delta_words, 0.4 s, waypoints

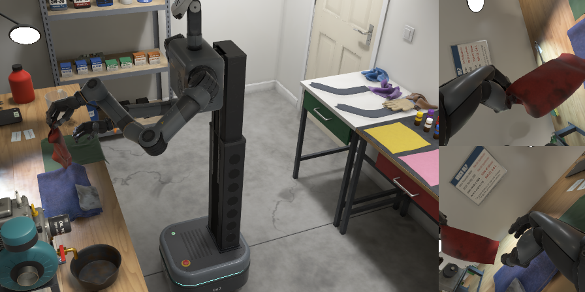R -594 1166 1790, -23 8 -97, -97 1 23, 50, tips 17 13 124, 27 80 125, 6 80 124, -16 80 121. L -636 993 1600, -34 53 -78, 92 0 -39, 0, tips 16 -43 121, 24 -57 125, 6 -55 124, -13 -49 121. Base. Camera 1366, 1 56 83, 100 -2 0

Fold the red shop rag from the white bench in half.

R left 3 up 1 ccw 2 open 3t500497500i500502500m500502500r500502500 L right 3 up 2 away 1 cw 1t506472485i498523489m500510495 B500500500
